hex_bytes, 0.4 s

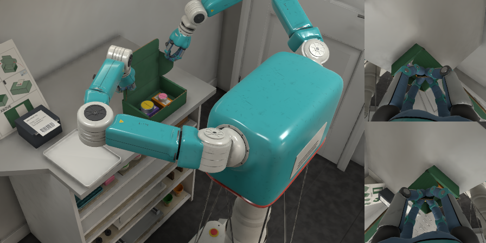R -15 991 1367, -43 90 -5, 59 24 -77, 1, tips 0 -7 120, 8 0 120, 0 8 121, -7 0 120. L -171 989 1183, -1 90 44, -86 -23 46, 1, tips 0 7 119, 9 0 120, 0 -8 119, -7 0 120. Base. Camera 1164, 2 70 71, 100 -3 0

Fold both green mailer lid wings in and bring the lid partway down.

6EE87585C8F378DE96FFF8008008008008008008008008008008008006EB78285A704797166FFF8008008008027F380B800800800800800800800800800
